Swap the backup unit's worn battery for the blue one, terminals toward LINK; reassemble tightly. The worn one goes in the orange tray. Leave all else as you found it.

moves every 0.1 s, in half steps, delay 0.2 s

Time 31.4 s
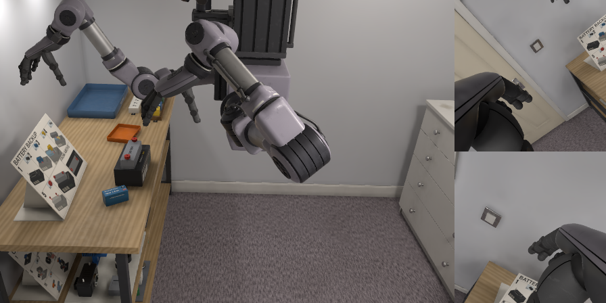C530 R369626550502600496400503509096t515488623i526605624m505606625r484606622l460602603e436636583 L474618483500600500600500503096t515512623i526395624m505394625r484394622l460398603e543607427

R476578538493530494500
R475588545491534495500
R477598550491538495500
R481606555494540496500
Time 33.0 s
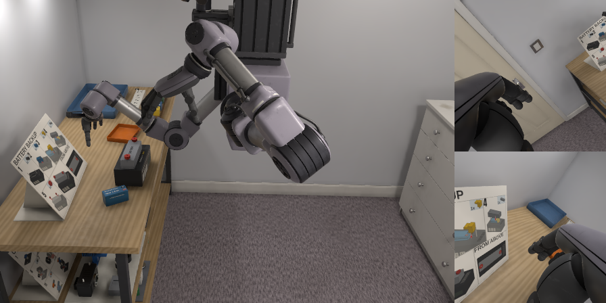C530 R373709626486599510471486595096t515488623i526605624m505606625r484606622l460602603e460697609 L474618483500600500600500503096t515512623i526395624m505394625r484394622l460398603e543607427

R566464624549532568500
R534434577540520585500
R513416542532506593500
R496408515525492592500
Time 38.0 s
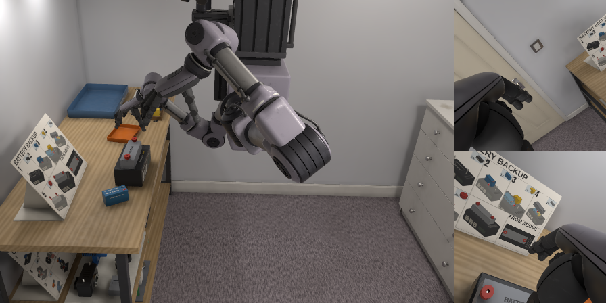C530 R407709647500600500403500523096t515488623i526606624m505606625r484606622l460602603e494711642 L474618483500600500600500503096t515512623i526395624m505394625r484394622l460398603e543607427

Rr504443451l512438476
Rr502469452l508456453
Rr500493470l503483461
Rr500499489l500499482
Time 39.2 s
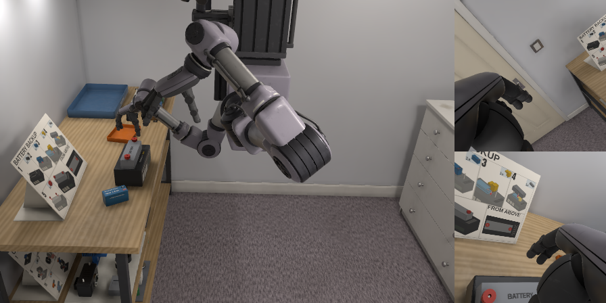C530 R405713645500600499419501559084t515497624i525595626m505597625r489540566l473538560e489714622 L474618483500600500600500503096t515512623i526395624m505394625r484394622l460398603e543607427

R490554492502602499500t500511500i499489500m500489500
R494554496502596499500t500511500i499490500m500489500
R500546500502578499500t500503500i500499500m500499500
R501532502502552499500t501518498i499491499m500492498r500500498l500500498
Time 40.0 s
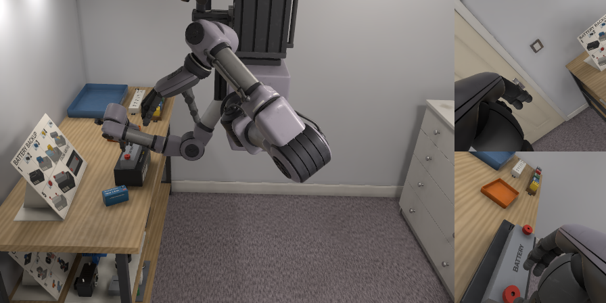C530 R402730642500600500518500598036t516523624i523574625m505574624r489540565l473538559e474707607 L474618483500600500600500503096t515512623i526395624m505394625r484394622l460398603e543607427

R500510500t500501500
R502532499
R504552498498498501500
R504556498
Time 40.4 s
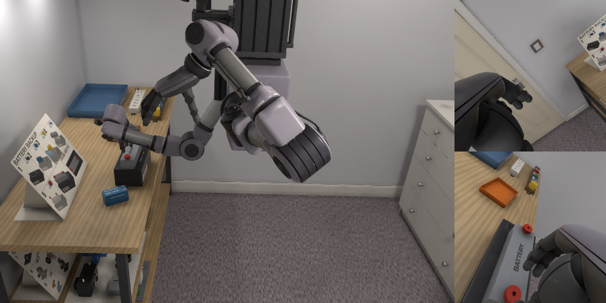C530 R402732642500600500519500598040t515519624i523574625m505574625r489540566l473538560e474707607 L474618483500600500600500503096t515512623i526395624m505394625r484394622l460398603e543607427

R500542500500500500500
R500522500
hold
hold
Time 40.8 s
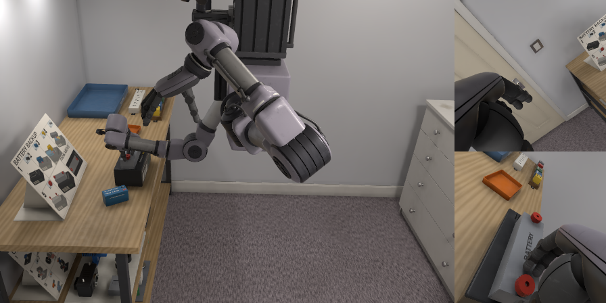C530 R402742642500600500518500598039t515520624i523574625m505574625r489540566l473538560e477708608 L474618483500600500600500503096t515512623i526395624m505394625r484394622l460398603e543607427

Rt500502500i500497500m500497500
Rt500506500i499493500m500494500
Rt500509500i499491500m500491500
Rt500510500i499494500m500495500
Rt500504500i500495500m500495500
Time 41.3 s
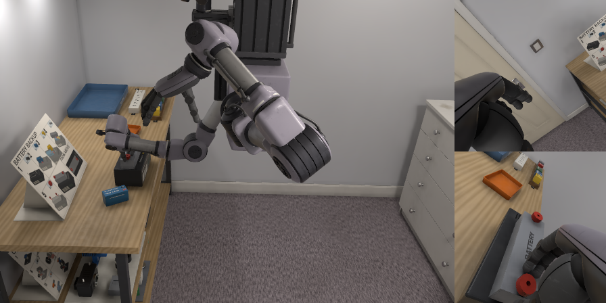C530 R402742642500600500518500598034t515522624i523571626m505571625r489540566l473538560e477708608 L474618483500600500600500503096t515512623i526395624m505394625r484394622l460398603e543607427

Rt500499500i500499500m500498500
Rt501506498i500495499m500497499r500500499l500500499
Rt501513497i499493498m500495498r500500497l500500497
Rt501512497
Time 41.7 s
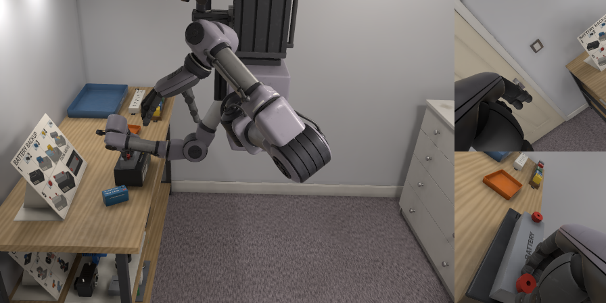C530 R402742642500600500518500598022t515528624i522564626m505564625r489540566l473538560e477708608 L474618483500600500600500503096t515512623i526395624m505394625r484394622l460398603e543607427

Rt501513496i499492497m500495498r500500497l500500498
Rt501515495i499490497m500494497r500500497l500500498
Rt501518494i499489497m500492497l500500498
Rr500500497l500500498
R500500500500490500500t502519494i499488496l500500498
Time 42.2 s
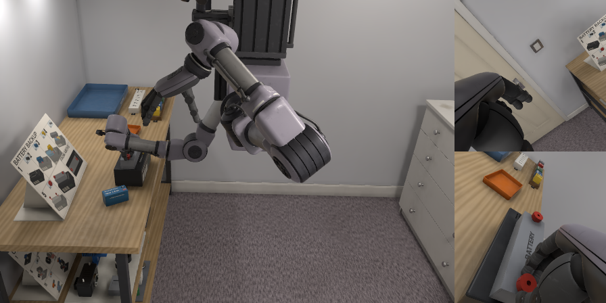C530 R402742642500600500518500598017t515531624i522563625m505562624r489540561l473538556e477708608 L474618483500600500600500503096t515512623i526395624m505394625r484394622l460398603e543607427

R500500500500470500500t502518494i499489496r500501497l500501498
R500500500500444500500
R500500500500418500500t502517495i499491497m500494498r500501498l500501498
R503500501500400500500
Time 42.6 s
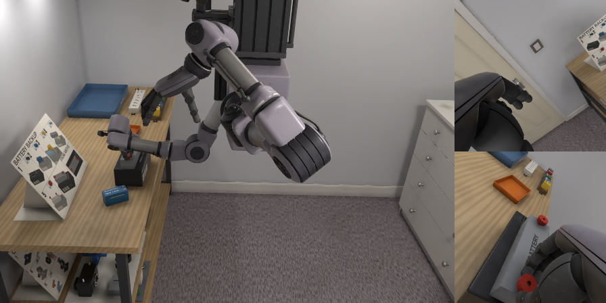C530 R402742642500600500504500600017t515531624i522563625m505562624r488541558l473538553e480709608 L474618483500600500600500503096t515512623i526395624m505394625r484394622l460398603e543607427

R503500501500396500500t502520493i499489496m500492496r500501499l500501498
R501500502500394500500t502522492i499488496m500491496
R501500502498394501500i499487496r500501499l500501499
R501500502498396501500r500501499
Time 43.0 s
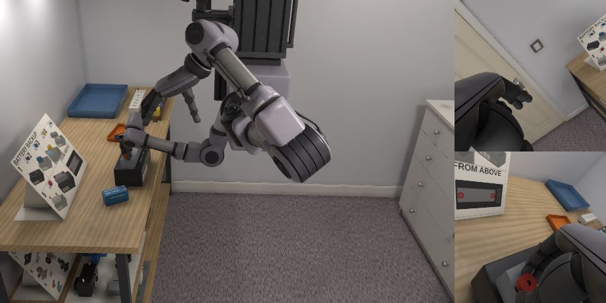C530 R402742642501600500438501578017t515531624i522563625m505562624r488542557l472539551e493715611 L474618483500600500600500503096t515512623i526395624m505394625r484394622l460398603e543607427

R501500502498392501500
R501500502498392501500
R501500502498394501500t502520493m500492497
R501500502498394501500t502519493i499488496
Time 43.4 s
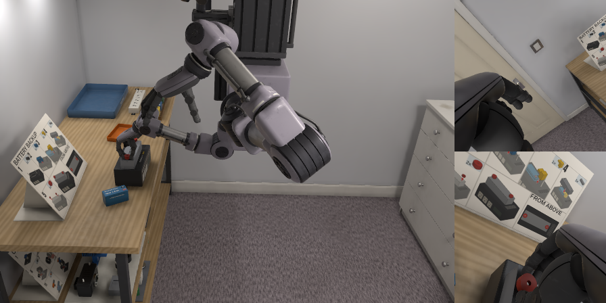C530 R402742642501600501401501513016t515531624i522563625m505562624r488543556l472540550e503716628 L474618483500600500600500503096t515512623i526395624m505394625r484394622l460398603e543607427

R501500502497392499500t502518494m500493497
R501500502497394499500i499489496
R501500502497396499500
R501500502499394498500
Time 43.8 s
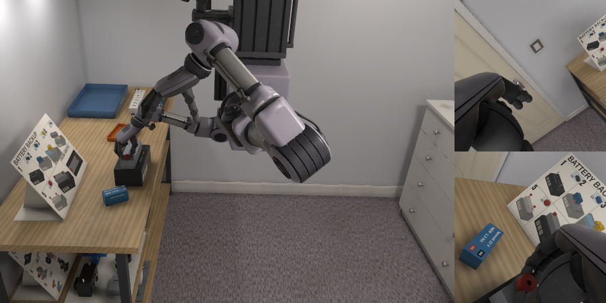C530 R402742642500600501419501441017t515531624i522563625m505562625r488543556l472540550e501710651 L474618483500600500600500503096t515512623i526395624m505394625r484394622l460398603e543607427

R499500503498394496500
R500500500498400496500t501512497i499493498m500495498
R500498500499418498500t500502500i500499500m500499500
R500498500499450498500t500499500i500501500m500501500
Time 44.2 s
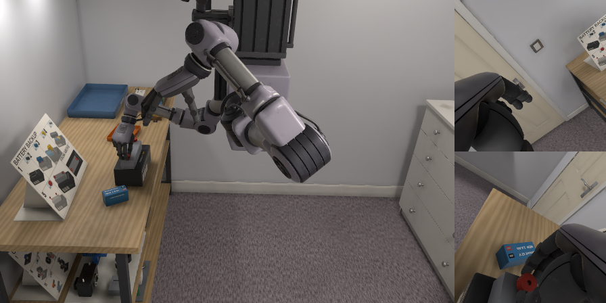C530 R402742643499600501482501402017t515531624i522563625m505562624r488543556l472540550e485703655 L474618483500600500600500503096t515512623i526395624m505394625r484394622l460398603e543607427

R501500502499500498500
R501500502501548497500t500500499m500501500
R503502501501584497500t500499500i500501500m500501500
R501500502500604500500t500496500i500504500m500504500
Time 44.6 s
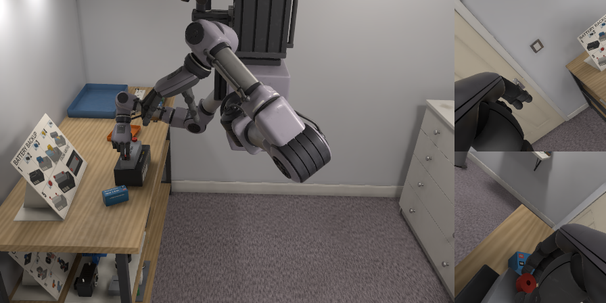C530 R402742643499600500503500400021t515529624i522565625m505564625r488543556l472540550e475700651 L474618483500600500600500503096t515512623i526395624m505394625r484394622l460398603e543607427

R503500501500610500500t500494500i501507500m500506500r500498504l500499504
R502500499498614501500i501505500m500506500r500497506l501497505
R500500496499612503500t500497500r500497507l501498506
R501500497501614502500r500499506l500499505
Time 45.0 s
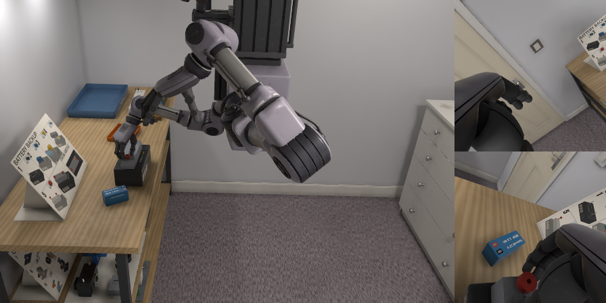C530 R403742643501600501436501424030t515525624i523571625m505569625r488541558l472539553e493705657 L474618483500600500600500503096t515512623i526395624m505394625r484394622l460398603e543607427

R501500497501614502500
R500500500501610502500r500501503l500500502
R499500498500612500500
R499500498502614499500r500500501l500500501
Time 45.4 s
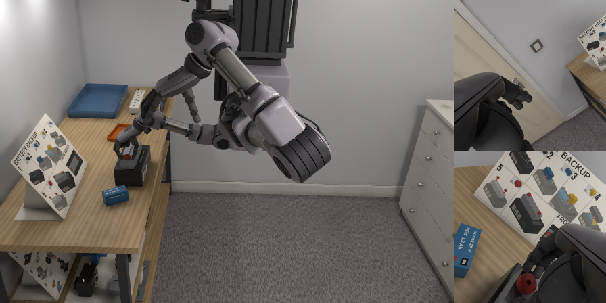C530 R403742643500600500400500493034t515523624i523572625m505571625r489540565l473538558e504713643 L474618483500600500600500503096t515512623i526395624m505394625r484394622l460398603e543607427

R499500498502614499500
R499500498504614498500
R499500498504614498500
R497500497502612499500t500501501i500497500m500498501
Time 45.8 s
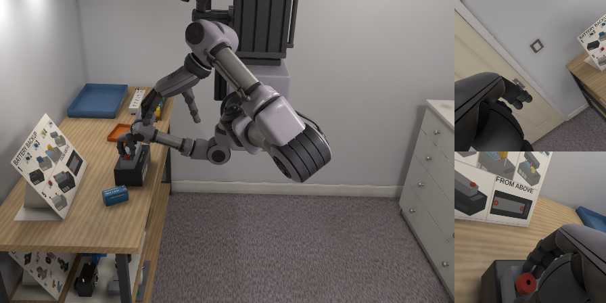C530 R403742642500600498426501567034t515523624i523572625m505571625r489540566l473538560e500716618 L474618483500600500600500503096t515512623i526395624m505394625r484394622l460398603e543607427

R497500499502612499500t500505501i499495500m500495501
R500498500501604497500t500504500i500495500m500495500
R499498498501586497500t500506500i499495500m500494500
R500498500501552497500t500505500i500495500m500495500
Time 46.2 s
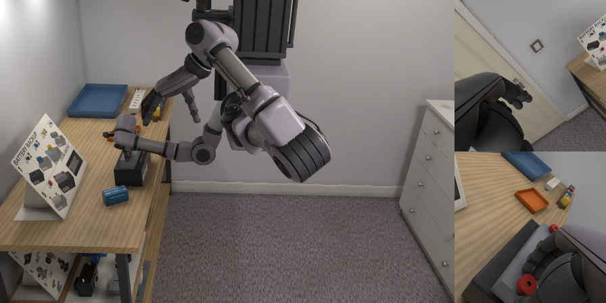C530 R402742642499600499495501600028t515525625i522568626m505568626r489540566l473538560e485712608 L474618483500600500600500503096t515512623i526395624m505394625r484394622l460398603e543607427

R500500500502502499500t500505500
R502500499502454499500t501510497i500494498m500495498r500500499l500500499
R502502499500418500500t502522492i499489496m500491495r500500497l500500497
R502500499500396500500t502523491i499487496m500490495
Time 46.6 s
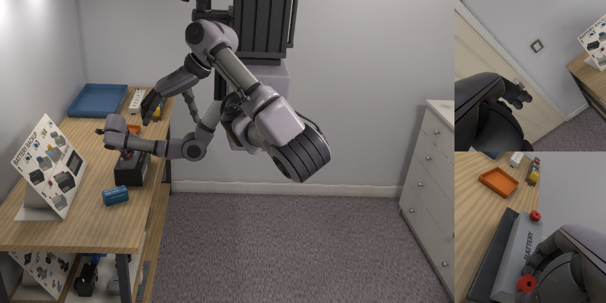C530 R402742642500600500518500598019t515529625i522564626m505563626r489540566l473538560e476708608 L474618483500600500600500503096t515512623i526395624m505394625r484394622l460398603e543607427

R503500501500388500500t502521492r500500497l500500497
R501500502500386500500t501522492i499486495m500490496r500500497l500500498
R501498502500386500500t501521493i499486496r500500497l500500498
R501498502501388502500t501520493i499487496m500492497r500500497l500500498
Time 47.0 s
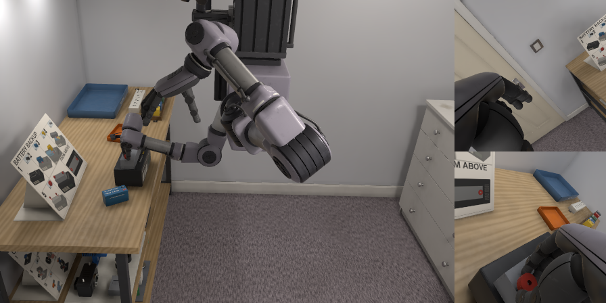C530 R402742642501600499448501585016t516532624i522564625m505561624r489540563l473538556e491714609 L474618483500600500600500503096t515512623i526395624m505394625r484394622l460398603e543607427

R501500502499386503500t501518494i499489497r500501497l500501498
R501500502498390501500t501516495i499490497m500494498l500501498
R501500502498388501500t501514496i499491497m500495498r500501498l500501498
R501500502498386501500t501512496i499492497r500501498l500501498
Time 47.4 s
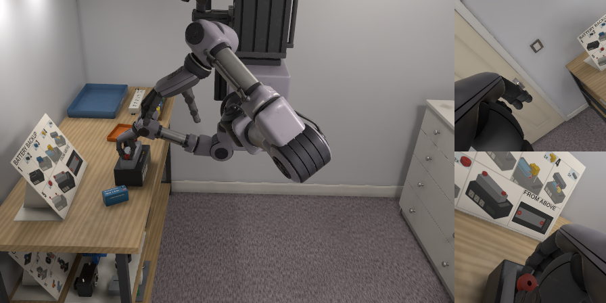C530 R402742642501600501402500522016t515531624i522564626m505561625r488541559l473538553e502716626 L474618483500600500600500503096t515512623i526395624m505394625r484394622l460398603e543607427

R501500502497388499500t501512497i499493498m500496499
R501500502497386499500i499492498r500501499l500501499
R501500502497388499500t501516495i499490497m500494498r500501499
R501500502497390499500
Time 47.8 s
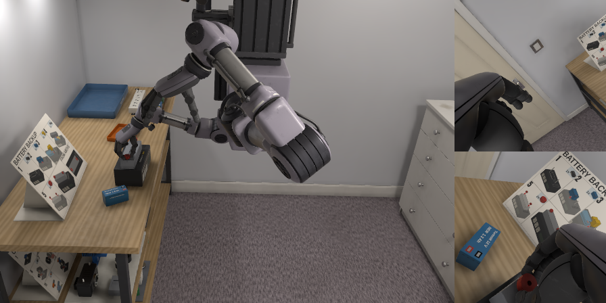C530 R402742642500600501417501444017t515531624i522564625m505562625r488542556l472539551e501710650 L474618483500600500600500503096t515512623i526395624m505394625r484394622l460398603e543607427

R499500503499388498500t501514495
R499498503499394498500t500509498i500494499m500496499
R500498500499416498500t500501500i500499500m500499500
R500498500499450498500t500499500i500501500m500501500
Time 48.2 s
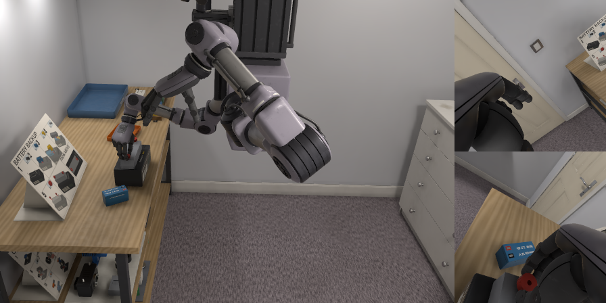C530 R402742643499600501481501402017t515531624i522564625m505561625r488543556l472540551e485703655 L474618483500600500600500503096t515512623i526395624m505394625r484394622l460398603e543607427

R501500502499500498500t500499500
R501500502499546498500m500501500
R503500501502582499500t500499500i500501500m500501500
R503500501502604499500t500496500i500504500m500504500
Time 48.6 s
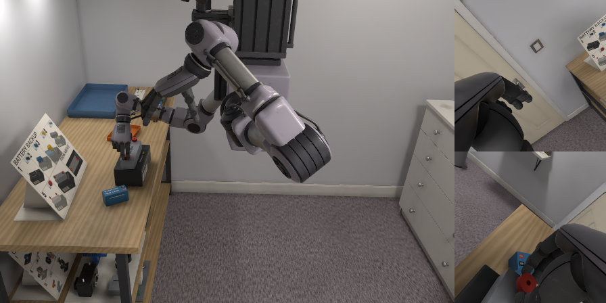C530 R402741643500600500503500400020t515529624i522566626m505563625r488543556l472540551e475700651 L474618483500600500600500503096t515512623i526395624m505394625r484394622l460398603e543607427

R502502499498612501500t500493500i501507500m500509500r500498504l500499503
R502500499498614501500i500505500m500509499r500497506l500499504
R501500497499614503500i500502500m500505500r500497507l500499504
R499500498501612502500m500501500r500499506l500499505
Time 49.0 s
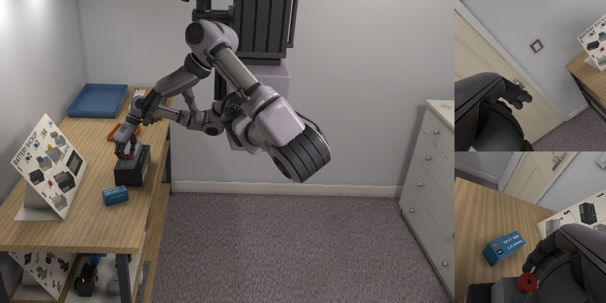C530 R402742643501600501435501424031t515524624i523571626m505570626r488541558l472539553e492705657 L474618483500600500600500503096t515512623i526395624m505394625r484394622l460398603e543607427

R499500498501614502500m500498500
R499498498501614502500r500501502l500499503
R501500497501614502500r500501501
R501500497502612499500l500500501
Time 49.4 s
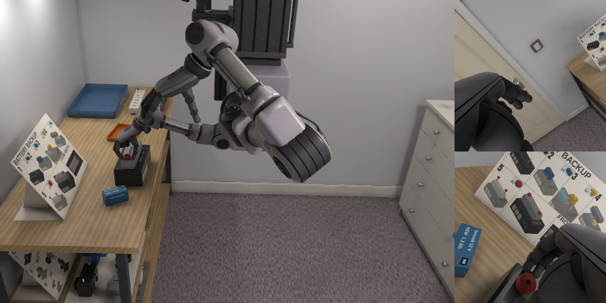C530 R402741643501600500400501494035t515522624i523572626m505572625r489540565l473538558e504713643 L474618483500600500600500503096t515512623i526395624m505394625r484394622l460398603e543607427

R499500498502612499500r500500501
R497498497502614499500
R499500498504612498500
R497498499504614498500t500503500i500496500m500497500
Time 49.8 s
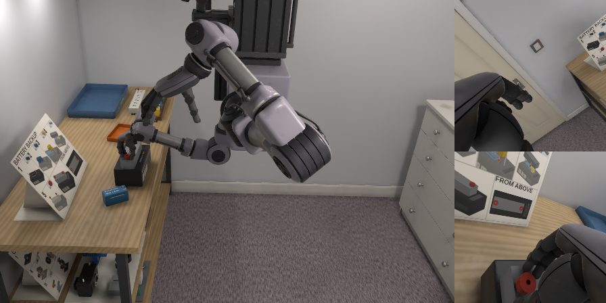C530 R403742642500600498426501567035t515522624i523572626m505571625r489540566l473538559e500716618 L474618483500600500600500503096t515512623i526395624m505394625r484394622l460398603e543607427

R497500499502612499500t500505500i499494500m500495500
R497498499502604499500i499494500
R499498498501586497500t500504500i499494500m500495500
R500498500501560497500t500504500m500495500
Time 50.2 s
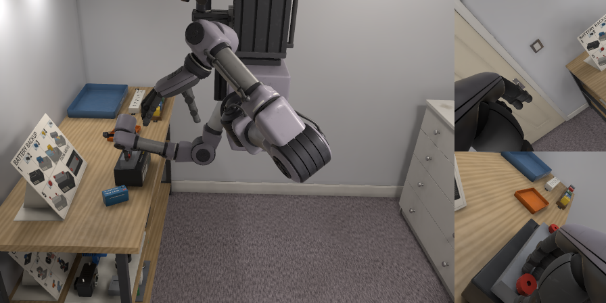C530 R402742642499600499496501600027t515526624i522567626m505568625r489540566l473538559e485712608 L474618483500600500600500503096t515512623i526395624m505394625r484394622l460398603e543607427

R500498500501532497500t500504500
Rt500504499i500496499m500499499
Rt502515495i499491497m500495497r500500498l500500498
Rt503524491i499486495m500490495r500500497
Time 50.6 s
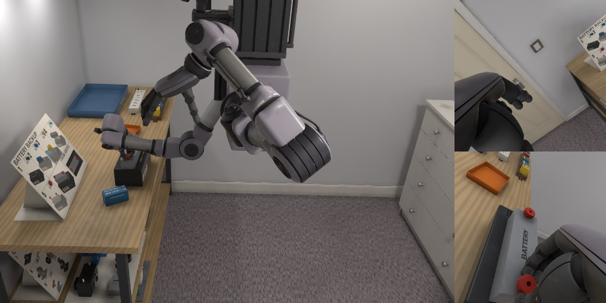C530 R402741642500600500532500595020t515528625i522564626m505563625r489540566l473538559e474707608 L474618483500600500600500503096t515512623i526395624m505394625r484394622l460398603e543607427

R500500500500490500500r500500497l500500497
R501500502500470500500t503524492i499485495m500490496r500500497
R503500501500444500500m500490496r500500497l500500498
R503500501500416500500t503524491i499485495r500500497l500500498
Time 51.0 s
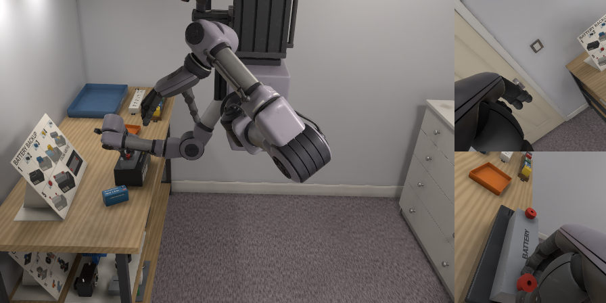C530 R402742642500600500527500596017t515531624i522563626m505562624r489540563l473538557e474707608 L474618483500600500600500503096t515512623i526395624m505394625r484394622l460398603e543607427

R502500499500396500500t502522492i499486495m500492497r500500497l500500498
R501500502501388502500t502519494i499488496m500493498r500501497l500501498
R501500502499388503500t501517494m500494498r500501497l500501498
R501500502498388501500t501516495i499489497m500495498l500501498
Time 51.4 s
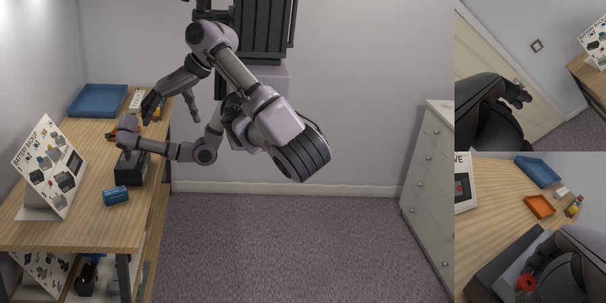C530 R402741642501600500466501594017t515530624i522563626m505561624r489540559l473538554e487712608 L474618483500600500600500503096t515512623i526395624m505394625r484394622l460398603e543607427

R501500502500388500500t501514496i499490497m500496498r500501498l500501498
R501500502501388502500m500496499
R501500502498388501500t501513496r500502499l500501499
R501500502497386499500t501514496
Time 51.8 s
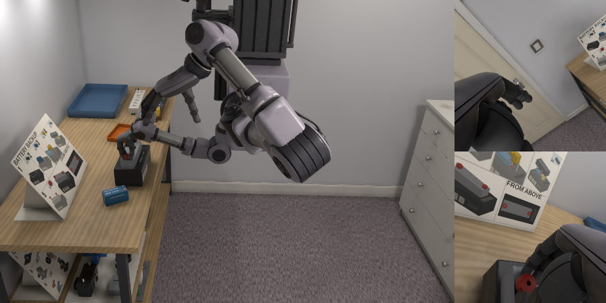C530 R402741642501600501409501541017t515530624i522563626m505561624r488542556l472539552e500716620 L474618483500600500600500503096t515512623i526395624m505394625r484394622l460398603e543607427

R501500502497386499500
R503500501497390499500
R503500501497388499500
R501500502497388499500
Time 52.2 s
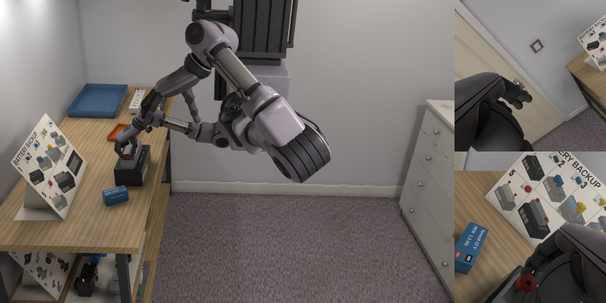C530 R402741642500600502407501462017t516530624i522563626m505561625r488543556l472540551e503712645 L474618483500600500600500503096t515512623i526395624m505394625r484394622l460398603e543607427

R501500502497388499500
R501500502497388499500
R501500502497394497500t500508498i500494498m500498499
R501500502498414496500t500501500i500499500m500499500
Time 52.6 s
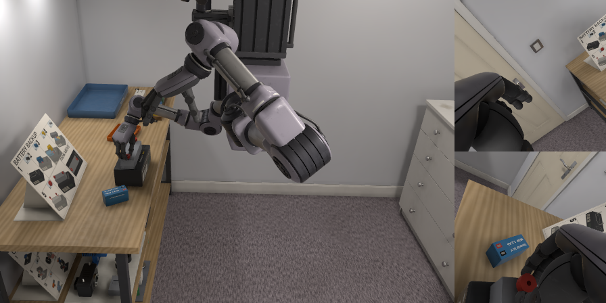C530 R402741642499600501462501407017t515530624i522563626m505561625r488543556l472540551e490704656 L474618483500600500600500503096t515512623i526395624m505394625r484394622l460398603e543607427

R501498502499448498500t500499500i500501500m500501500
R503500501501500497500t500499500
R503502501501548497500t500499500m500501500
R503502501502584499500t500499500i500501500m500501500
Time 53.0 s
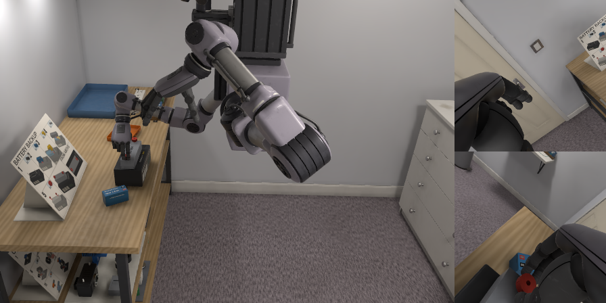C530 R402741643499600500511500401020t515529624i522565626m505563625r488543556l472540551e474700651 L474618483500600500600500503096t515512623i526395624m505394625r484394622l460398603e543607427

R501500502500606500500t500496500i500504500m500504500
R502500499498612501500t500493500i501509499m500508499r500498504l500499503
R500500500498614501500t500495500i501508499m500508500r500499505l500499504
R501500497499612503500t500498500i500504499m500504500r500499505l500499504
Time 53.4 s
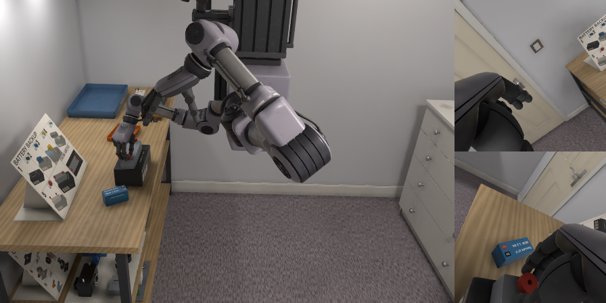C530 R402741643501600501452501412026t515526624i522568626m505566625r488543556l472540551e487704656 L474618483500600500600500503096t515512623i526395624m505394625r484394622l460398603e543607427

R501498497499614503500i500499500r500499505l500499504
R501498497501614502500r500499505l500499504
R499498498501616502500r500499504
R498500496501614502500l500499502
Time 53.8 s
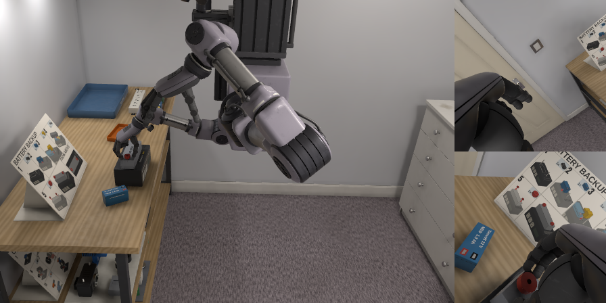C530 R403741643501600500404501473035t515522624i523572625m505572625r489541563l473538557e502711649 L474618483500600500600500503096t515512623i526395624m505394625r484394622l460398603e543607427

R499500498502614499500
R499500498502614499500
R498498496502614499500
R499500498502612499500
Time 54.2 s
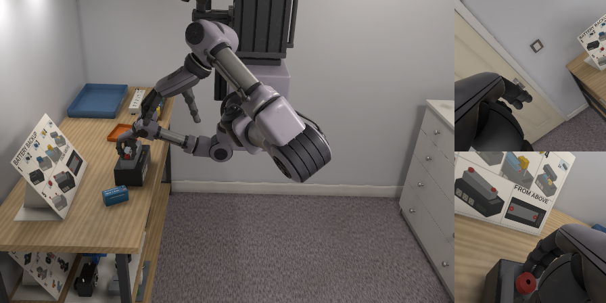C530 R403741643501600499414501551035t515522624i523572625m505572625r489540566l473537559e502716624 L474618483500600500600500503096t515512623i526395624m505394625r484394622l460398603e543607427

R497498497502614499500t500502500i500498500m500498500
R497498499504614498500t500505500i499494500m500494500
R497498499504606498500i500495500m500491500
R498498501502586499500t500504500i500495500m500496500
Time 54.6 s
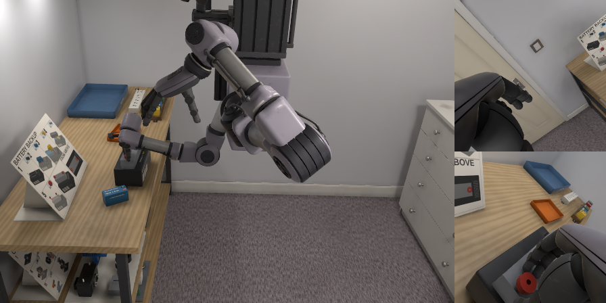C530 R403742642500600498477502597032t515523624i523570625m505571625r489540566l473537559e489713609 L474618483500600500600500503096t515512623i526395624m505394625r484394622l460398603e543607427

R498498501502552499500t500504500i500495500m500496500
R500498500502500499500t500504500
R502500499500454500500t500501500i500499500m500499500
R502502499500416500500t501511497i500495498m500495498r500500499l500500499
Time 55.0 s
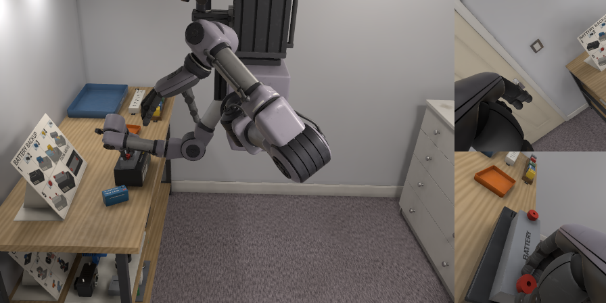C530 R402741642500600500525500597021t515528624i522564626m505564625r489540566l473537559e476707608 L474618483500600500600500503096t515512623i526395624m505394625r484394622l460398603e543607427

R500502500500398500500t501520493i499490496m500491496r500500497l500500497
R503500501500390500500t502527489i499486495m500488494
R503500501500388500500t502528488i499485495m500487494r500500497l500500497
R502500504501388502500t502529488i499485495m500486494r500500497l500500498
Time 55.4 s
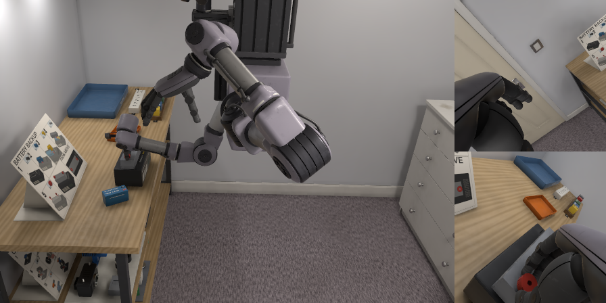C530 R402741642501600500466501594017t516531624i522563625m505562625r489540564l473537557e487712608 L474618483500600500600500503096t515512623i526395624m505394625r484394622l460398603e543607427

R502498504499386503500l500500498
R502498504498386501500t501527489i499486495m500487494r500500497l500500498
R502498504500388500500t501524490i499487496m500489495l500501498
R502498504498386501500t500521492i499489496m500490496r500501497l500501498
